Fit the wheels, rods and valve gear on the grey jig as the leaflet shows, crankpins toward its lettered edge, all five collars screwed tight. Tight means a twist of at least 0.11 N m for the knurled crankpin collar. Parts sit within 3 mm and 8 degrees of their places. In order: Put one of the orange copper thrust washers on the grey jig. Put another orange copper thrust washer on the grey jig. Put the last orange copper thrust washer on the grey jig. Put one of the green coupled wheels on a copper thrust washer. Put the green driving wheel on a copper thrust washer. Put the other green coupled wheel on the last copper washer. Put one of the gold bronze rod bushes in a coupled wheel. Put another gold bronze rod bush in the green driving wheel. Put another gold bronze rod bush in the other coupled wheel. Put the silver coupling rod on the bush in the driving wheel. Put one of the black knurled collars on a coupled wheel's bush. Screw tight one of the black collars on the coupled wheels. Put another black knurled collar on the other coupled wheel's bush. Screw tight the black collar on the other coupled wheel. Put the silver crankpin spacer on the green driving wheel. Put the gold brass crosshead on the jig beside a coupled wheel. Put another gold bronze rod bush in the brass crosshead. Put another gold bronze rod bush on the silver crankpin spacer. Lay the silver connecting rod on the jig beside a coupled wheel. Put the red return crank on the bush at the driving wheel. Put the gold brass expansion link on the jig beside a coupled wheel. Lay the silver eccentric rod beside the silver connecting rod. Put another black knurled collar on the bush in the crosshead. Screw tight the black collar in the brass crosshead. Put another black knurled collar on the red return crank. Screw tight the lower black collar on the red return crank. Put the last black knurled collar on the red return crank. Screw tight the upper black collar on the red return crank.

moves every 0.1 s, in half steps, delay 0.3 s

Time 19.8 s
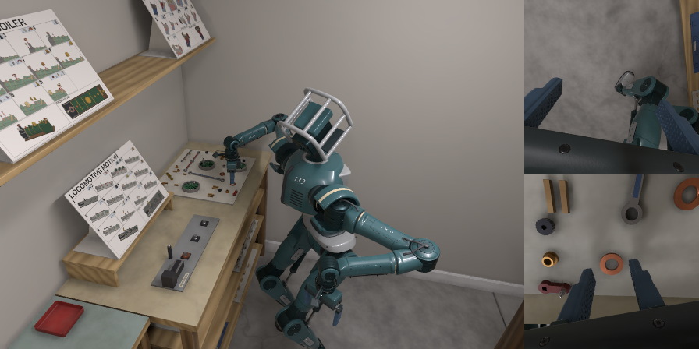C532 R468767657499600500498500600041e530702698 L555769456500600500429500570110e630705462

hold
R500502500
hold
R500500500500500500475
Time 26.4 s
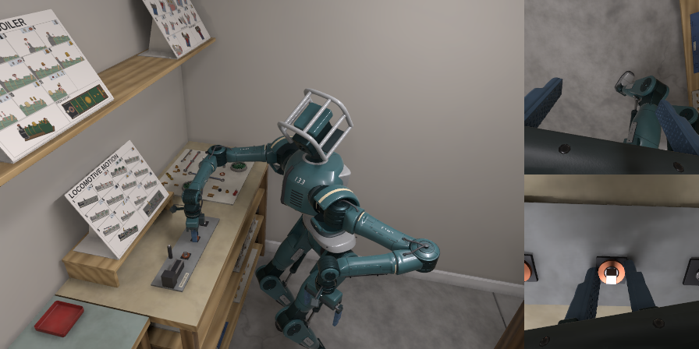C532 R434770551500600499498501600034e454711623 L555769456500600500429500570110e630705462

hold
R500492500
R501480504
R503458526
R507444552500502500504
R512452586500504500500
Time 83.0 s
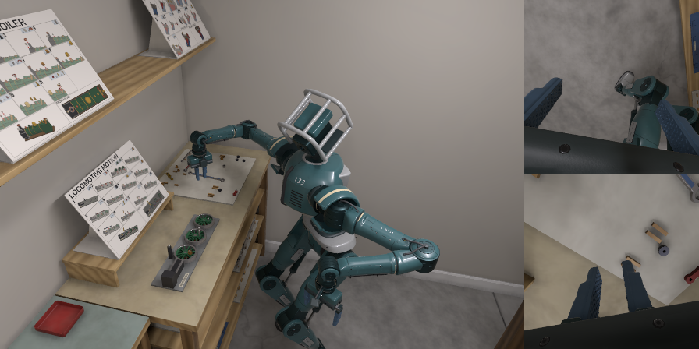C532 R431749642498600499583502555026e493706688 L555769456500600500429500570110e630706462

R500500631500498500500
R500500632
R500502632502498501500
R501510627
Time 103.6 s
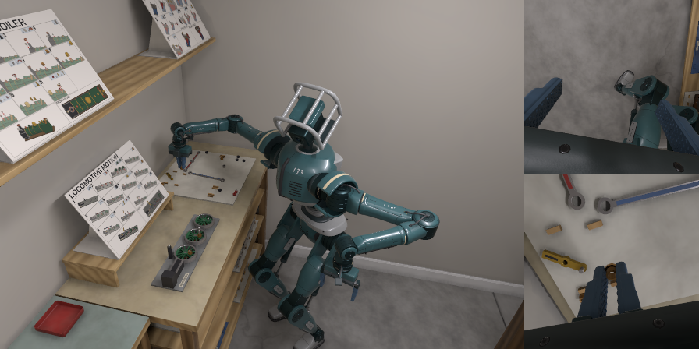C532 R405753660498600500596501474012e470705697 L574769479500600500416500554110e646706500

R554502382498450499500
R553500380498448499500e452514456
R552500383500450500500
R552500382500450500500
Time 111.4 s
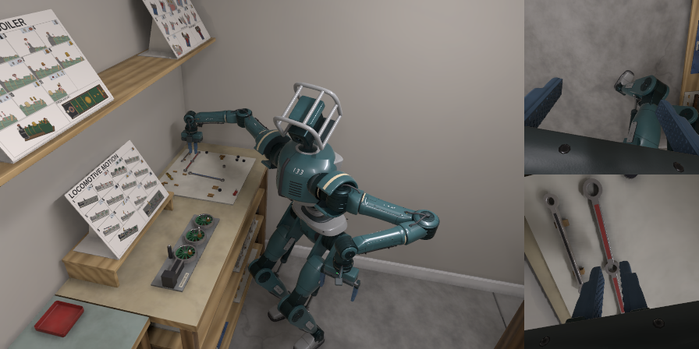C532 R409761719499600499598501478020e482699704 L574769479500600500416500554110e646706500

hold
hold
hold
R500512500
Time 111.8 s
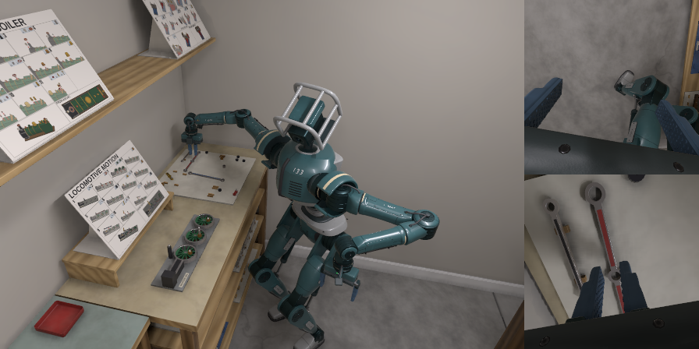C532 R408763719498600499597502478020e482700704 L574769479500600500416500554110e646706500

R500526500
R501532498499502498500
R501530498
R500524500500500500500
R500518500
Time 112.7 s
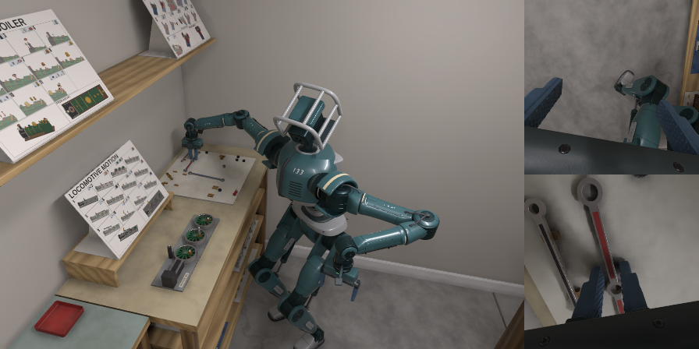C532 R408771719499600499597501477020e480701703 L574769479500600500416500554110e646706500

hold
hold
hold
hold
hold
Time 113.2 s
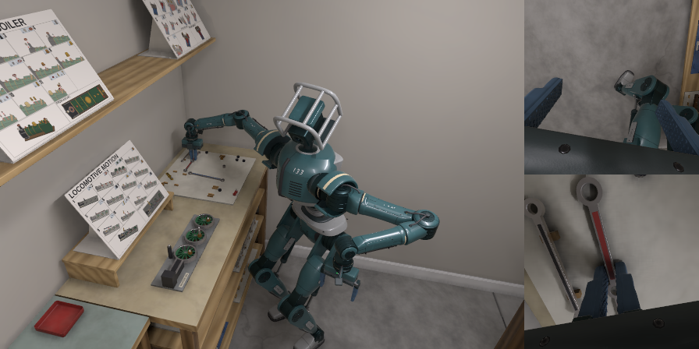C532 R408771719499600499597501477009e480701703 L574769479500600500416500554110e646706500

R500494500
R500482500
R501454496
R501428490
R504406470
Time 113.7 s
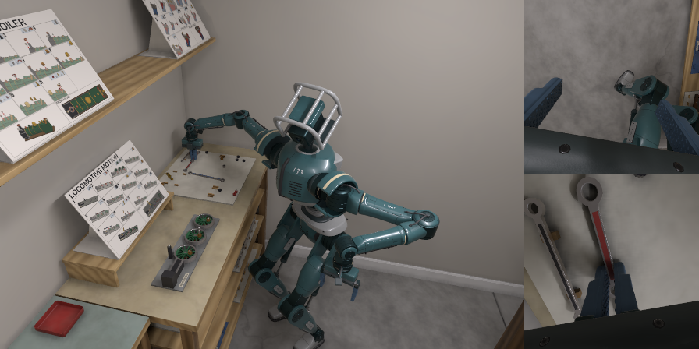C532 R408771719499600499597501477008e480701703 L573769479500600500416500554110e646706500

R508400446
R515424415
R519456389e523494508
R522482373e513502506
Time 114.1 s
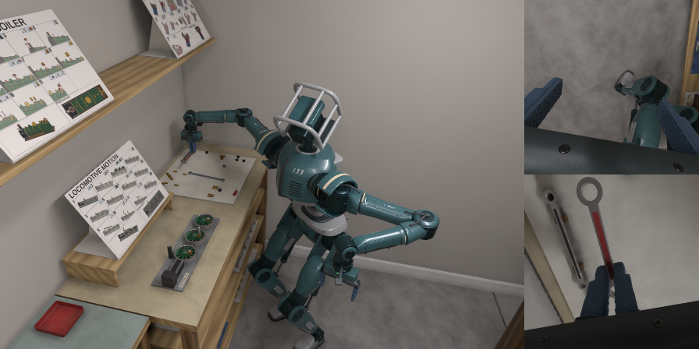C532 R409752713499600499597501477008e484698705 L574769479500600500416500554110e646706500

R522494371
R523502369
R523502369
R523502369
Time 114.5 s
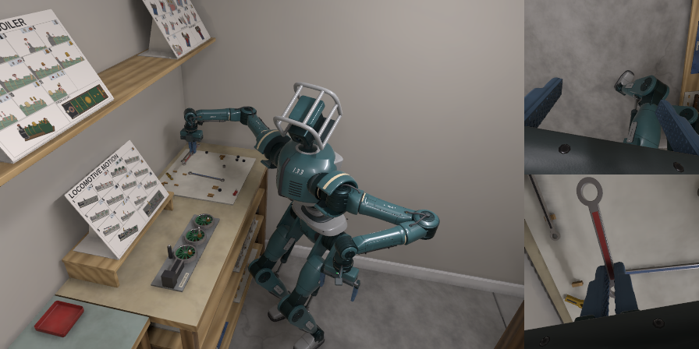C532 R414746689499600500597501477008e487697706 L574769479500600500416500554110e646706500

R523502367
R523502369
R523500369498502499500
R523500369
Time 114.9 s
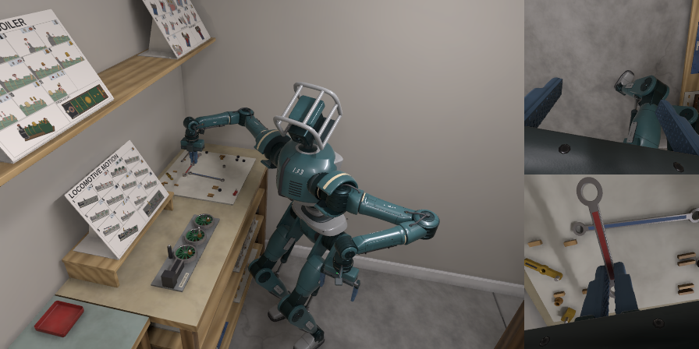C532 R419746662499600500597501477008e481699704 L574769479500600500416500554110e646706500

R523500369
R522500371
R522498371
R522500371e423530415
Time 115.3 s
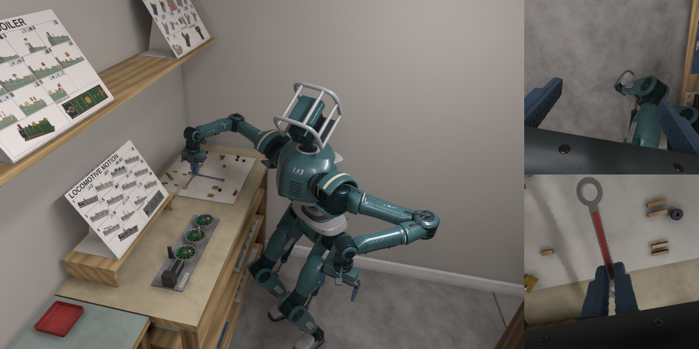C532 R425747635499600500597501476008e468706695 L574769479500600500416500554110e646706500

R523500369
R522498371
R523500374e443500396
R523500374e452478394
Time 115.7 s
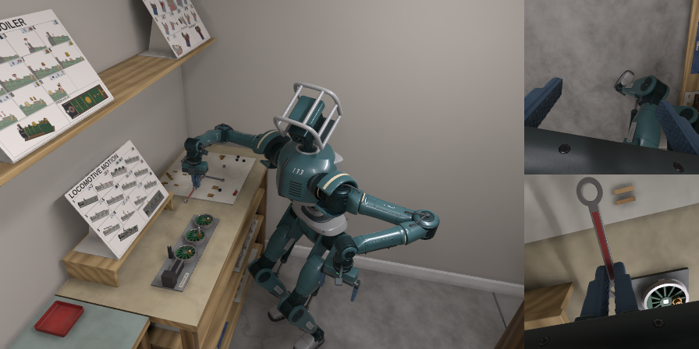C532 R429747611499600500597501476008e456711682 L574769479500600500416500554110e646706500

R523498376e461478392
R520500385e471478399
R518502395e480480406
R514500409e488484414
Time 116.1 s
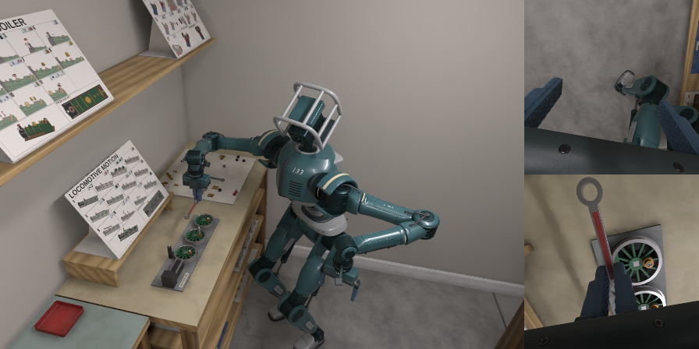C532 R435746582500600500597500476008e442711654 L574769479500600500416500554110e645705500

R513504421
R510506439
R508512455
R505516474
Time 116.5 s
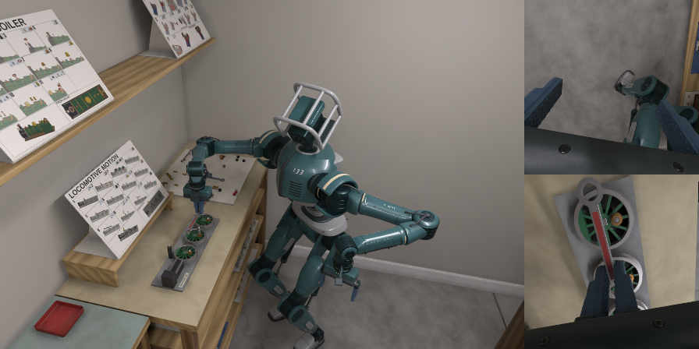C532 R439747563500600500597500476008e439708639 L574769479500600500416500554110e646706500

R503516490
R500510500
R499506502
hold
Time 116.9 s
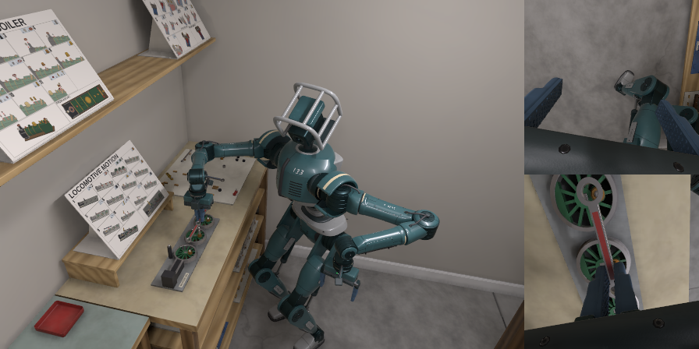C532 R440750555500600499597500476008e439709629 L574769479500600500416500554110e646706500

hold
hold
R502508501
R502520499499500502500
R502532501
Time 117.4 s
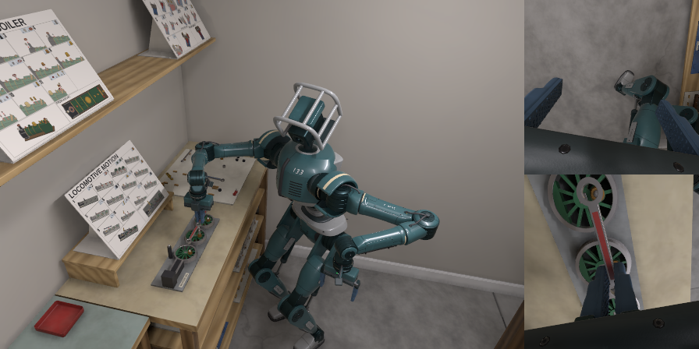C532 R440751555500600499597500476008e439710630 L574769479500600500416500554110e646706500

R500536500
R500534500
R500530500
R500522500
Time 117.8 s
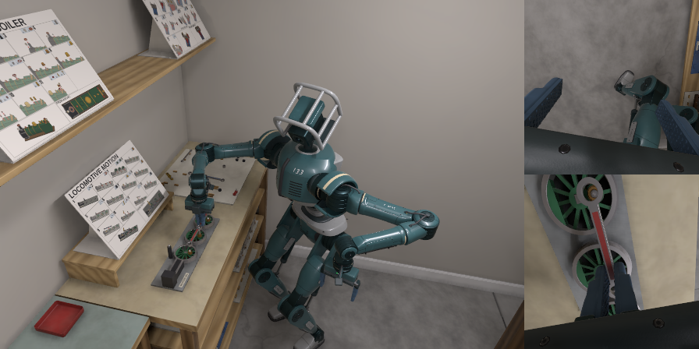C532 R441756555499600499597501476008e439711630 L574769479500600500416500554110e646706500

R500514500
R500508500
hold
hold
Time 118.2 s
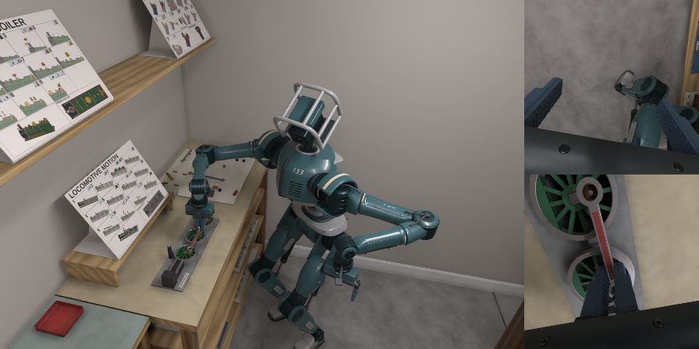C532 R441762555499600499597501476008e440715630 L574769479500600500416500554110e646706500

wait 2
R500500500501500502500
R500504500
R500506500
R500508500
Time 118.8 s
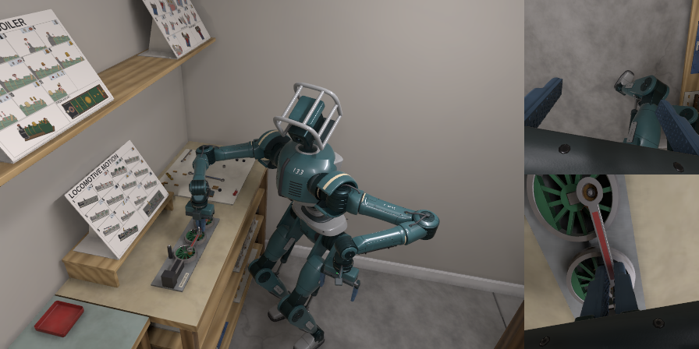C532 R440762555498600499597501476008e440715630 L574769479500600500416500554110e646706500

R500510500
R500510500
R500508500
R500506500
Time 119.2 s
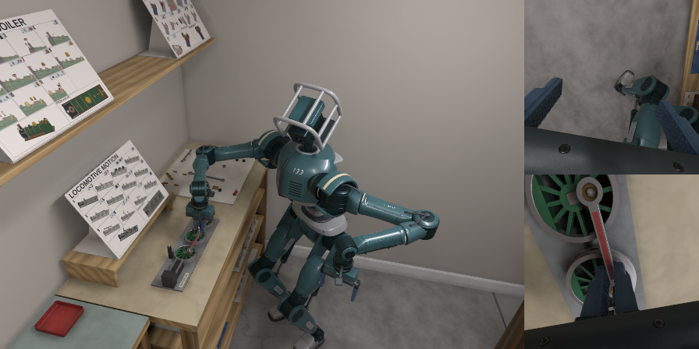C532 R440764555498600499597502476008e440716630 L574769479500600500416500554110e646706500

hold
hold
R500500500
hold
hold
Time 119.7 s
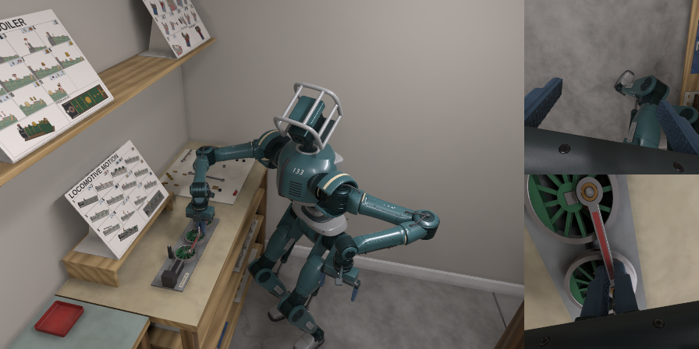C532 R440765555498600499597502476008e440716630 L574769479500600500416500554110e646706500

hold
R500500500500500500514
R500500500500500500508
hold
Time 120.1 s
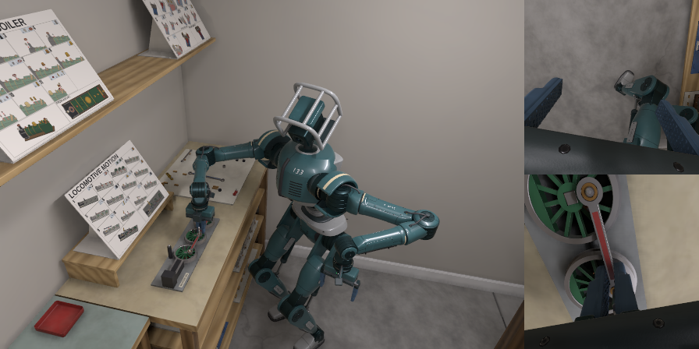C532 R440765555498600499597502476008e440716630 L574769479500600500416500554110e646706500

hold
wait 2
R500486500
R500472506
R507468545500492500500
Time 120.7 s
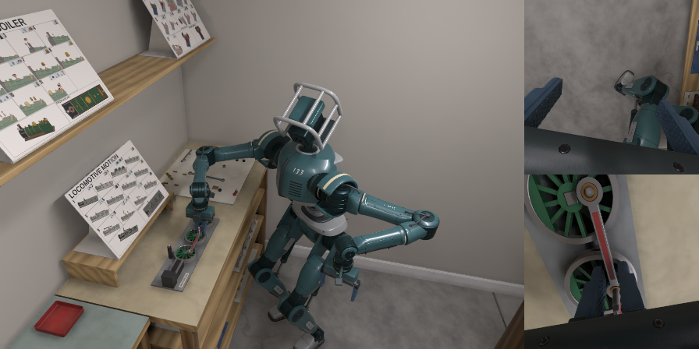C532 R440765555498600499597502476016e440716630 L574769479500600500416500554110e646706500

R514476589500482500513
R518488619501470498500
R521496630501458498500
R522500634501448498500
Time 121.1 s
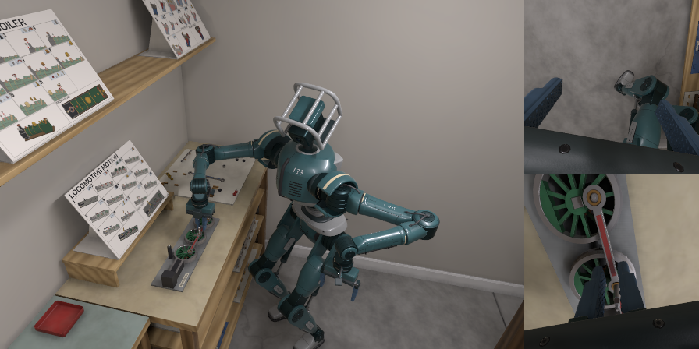C532 R441760559498600500598502478016e439714633 L574769479500600500416500554110e646706500

R523500637501442498500
R524500635502440499500
R522500634502440499500
R521500632502442499500
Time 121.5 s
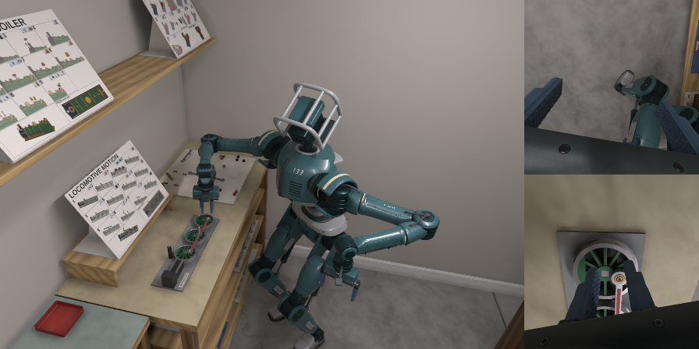C532 R445759588498600498599502511029e446712667 L574769479500600500416500554110e646706500

R522500628503446497500
R521500615502456499500
R516502602501466498500
R515504585501474498500
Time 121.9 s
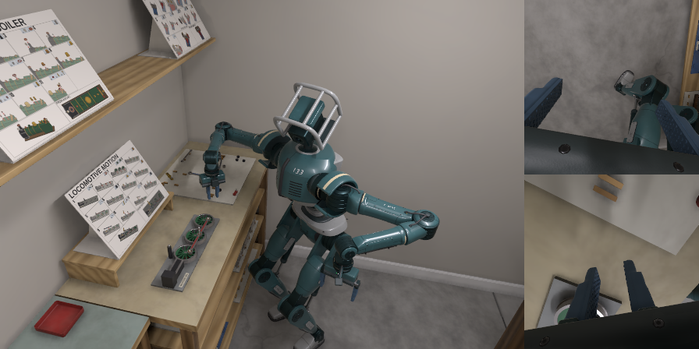C532 R448759612498600499589502546029e459709687 L574769479500600500416500554110e646706500

R512506570501482498500
R507514550502488501500
R504520530502494501500e530498512
R501516513500498500500
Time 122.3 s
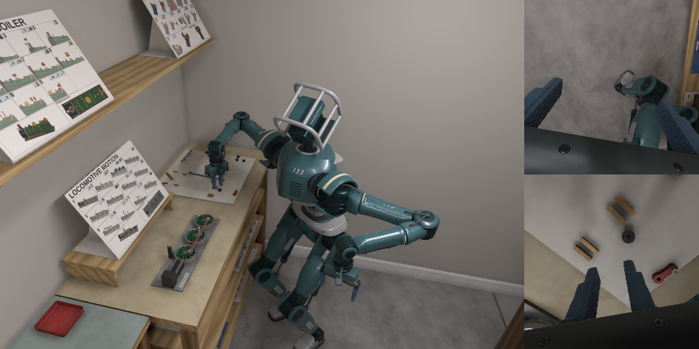C532 R452759634499600499573501568029e481702703 L574769479500600500416500554110e646706500

R499510504
hold
R501502498
hold
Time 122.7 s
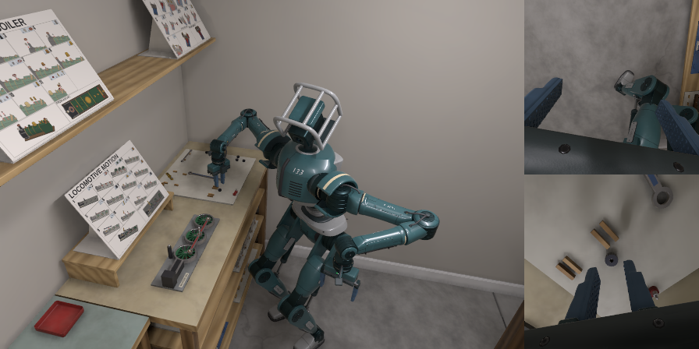C532 R453763641499600499569501572029e489700707 L574769479500600500416500554110e646706500

hold
hold
R500512500
R500526500
R499532502
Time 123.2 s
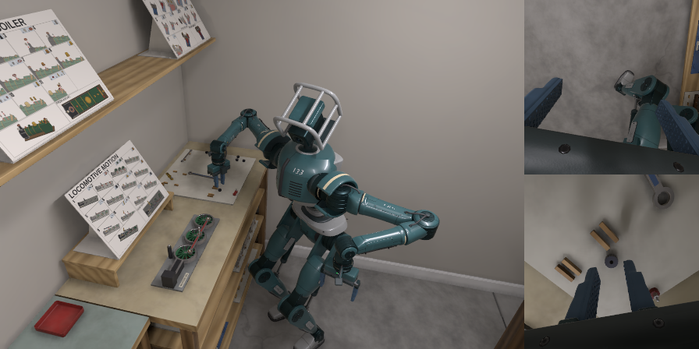C532 R453763641499600500569501572029e489700707 L574769479500600500416500554110e646706500

R499530502
R500524500
R501518498
R500510500
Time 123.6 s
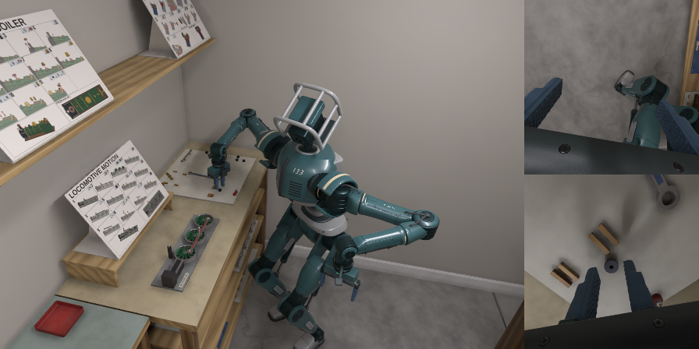C532 R452768641499600500569501572029e488700707 L574769479500600500416500554110e646706500

hold
hold
R500500500501500498478
hold
